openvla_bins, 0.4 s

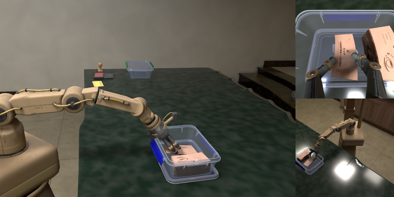R 103 181 1008, 61 67 41, 25 33 -91, 40, tips 0 -28 122, 10 22 122, -10 30 124. Camera 1338, 4 -93 -36

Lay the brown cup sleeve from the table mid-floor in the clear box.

128 136 132 128 127 131 60 128 128 128 128 128 128 128 128 128
